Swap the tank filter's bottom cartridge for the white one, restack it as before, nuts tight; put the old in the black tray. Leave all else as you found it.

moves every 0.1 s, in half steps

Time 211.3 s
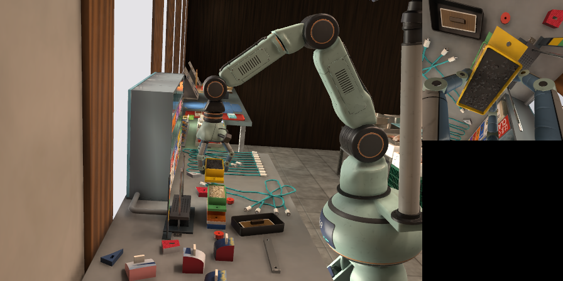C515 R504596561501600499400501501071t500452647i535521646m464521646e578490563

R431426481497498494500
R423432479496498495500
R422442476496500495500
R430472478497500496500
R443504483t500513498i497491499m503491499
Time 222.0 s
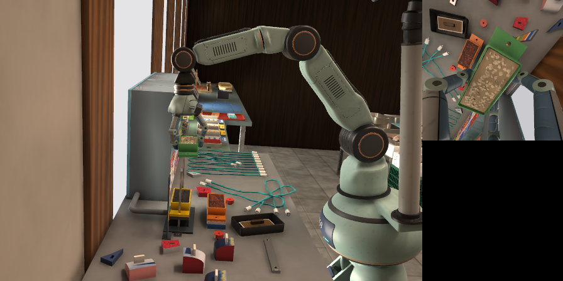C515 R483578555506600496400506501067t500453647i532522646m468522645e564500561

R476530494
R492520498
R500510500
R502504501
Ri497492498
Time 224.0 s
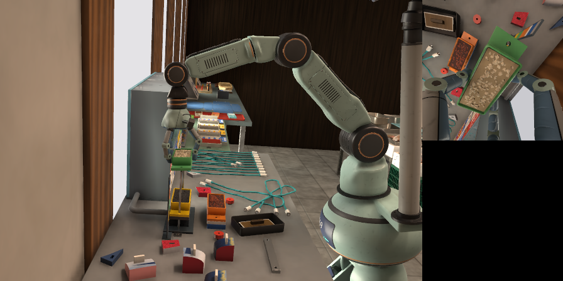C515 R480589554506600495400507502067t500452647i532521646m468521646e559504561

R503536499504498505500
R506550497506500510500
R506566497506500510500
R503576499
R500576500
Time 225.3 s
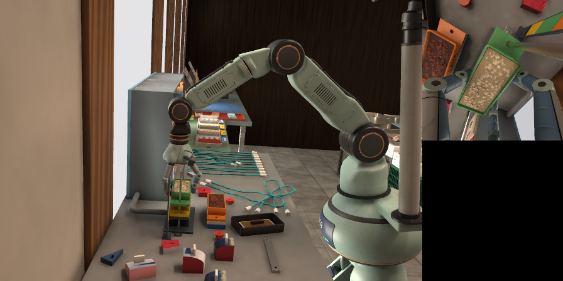C515 R480615554501600498400501501068t500451647i532521646m468521646e555509560

Rt500499500i501501500m499501500
Rt500497500i503501500m497501500
Rt500495500i505502500m495502500
Rt500490500i515506500m485506500
Rt500494500i515506500m485506500
Rt500501500i510504501m490504501
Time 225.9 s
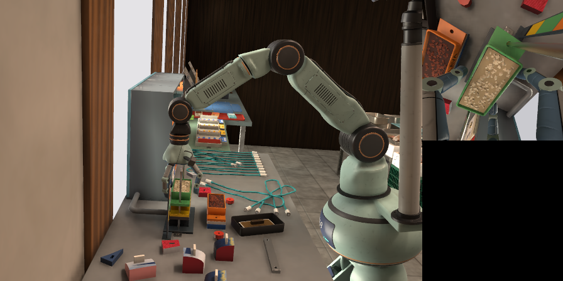C515 R480615554501600498400501501094t500442647i546527646m454527646e554509560

R500496500t500499500i506503501m493503501
R503474499502500501500t500499500
R503450499504500502500i502501500m498501500
R501426498
R500408500
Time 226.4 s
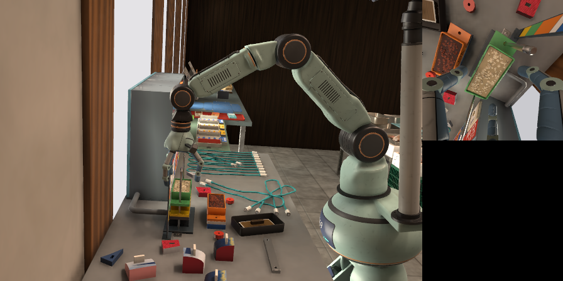C515 R481602554500600500400500501100t500442647i550529647m450529647e559505560

R506402501
R518408501
R547436498
R573476499
R587512508
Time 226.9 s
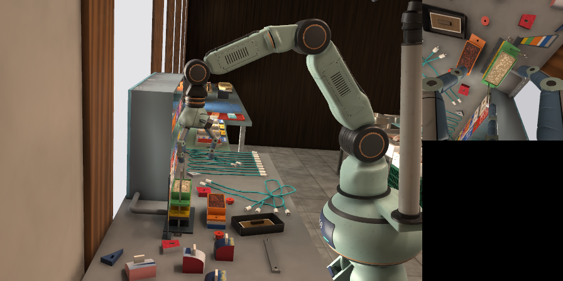C515 R493586554499600500400499501100t500442647i550529647m450529647e572494560

R586536517
R571552532
R555564541
R534580534
R517590518
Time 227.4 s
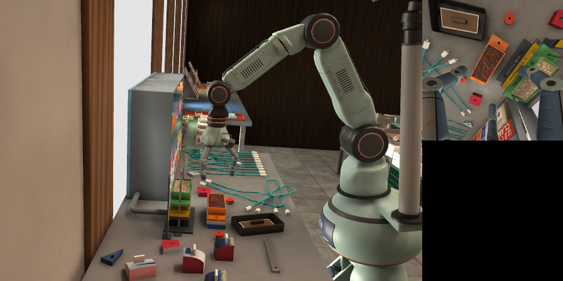C515 R508604562500600500400500501100t500442647i550529647m450529647e579489563

R505582507
R501568503
R500544500
R501524498
R500510500
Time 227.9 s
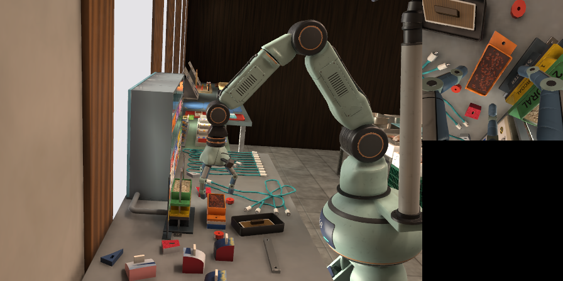C515 R508618562500600500400500501100t500442647i550529647m450529647e570494563

R500504500
hold
hold
R502516501
R502532501t500504500i497498500m503498500
R499542502t500505500i496497500m504497500
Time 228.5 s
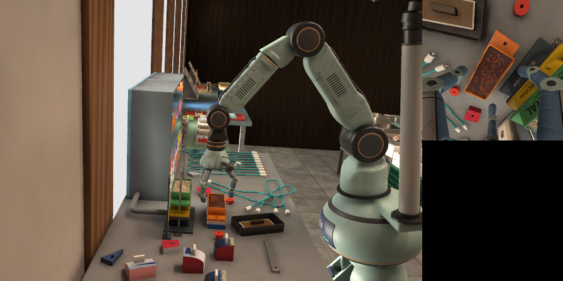C515 R509621562500600500400500501099t500443647i550529647m450529647e568496563

R500546500t500503500i497498500m503498500
R500538500t500502500i497498500m503498500
R500524500t500500499i499500500m501500500
R500512500t500501500i495498500m505497500
Rt500499500i501500500m499500500
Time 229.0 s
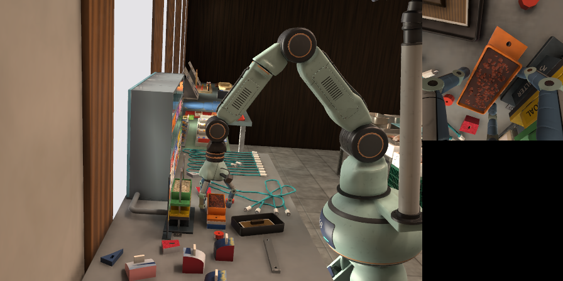C515 R509630563500600500400500501090t500446646i546527647m454526647e563500563

hold
Rt500506500i495497500m505497500
Rt500512500i490494500m510494500
Rt500512500i490494500m510494500
Rt500501500i498499500m502499500
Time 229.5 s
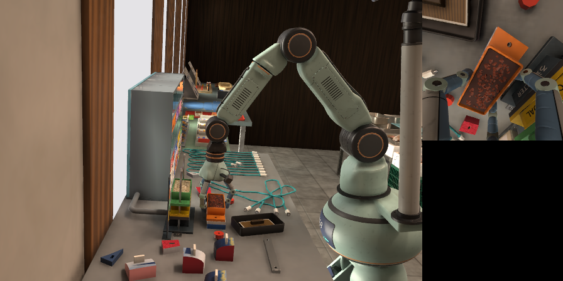C515 R508630563500600500400500501077t500452647i539523647m461523647e563500563

Rt500502499i497497499m503498499
Rt500506499i493495499m507495499
Rt500510499i491493498m509493498
R500496500
R500490500t500513498i492492498m508492498
R500482500t500512498i490493498m510493498
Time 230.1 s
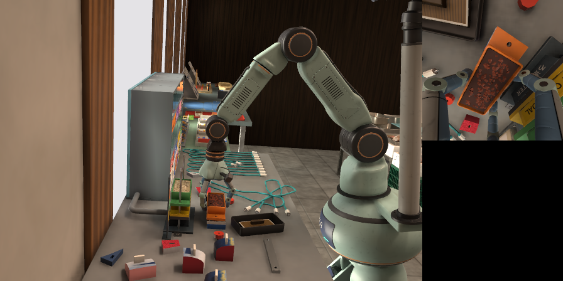C515 R508629563500600500400500501071t500453647i535522646m465522646e564500563

R500476500i491493498
R500480500
Ri495493498m506492498
hold
hold
R500478500m505491499
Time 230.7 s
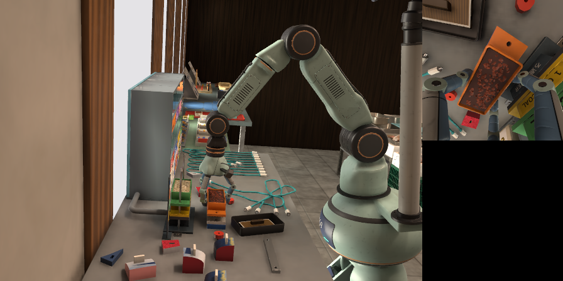C515 R508626563500600500400500501068t500453646i532522646m468522646e566498563

R498454499
R495426497
R488406496499500497500i496492499m505491498
R478396495497500496500
R466396491496500495500
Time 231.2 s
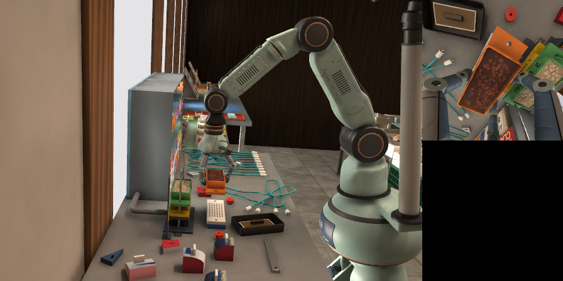C515 R506605562501600499400501501068t500452646i532521646m467522646e575491563

R455402487497500494500
R443410483498500495500i497492499m504490498
R429420480497500496500
R419434477497500496500
R422466476497498496500
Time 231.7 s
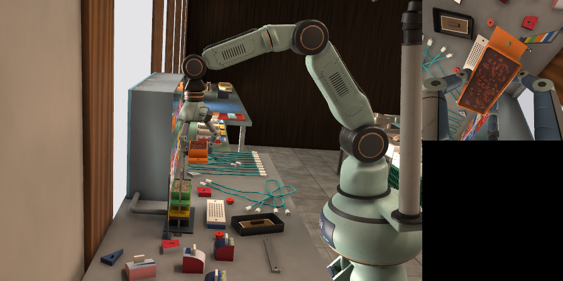C515 R489581557506600497400506501068t500452646i533521646m467521646e569496562

R434496480
R460514490
R486518497
R498512499
R500506500i498492499m503490498
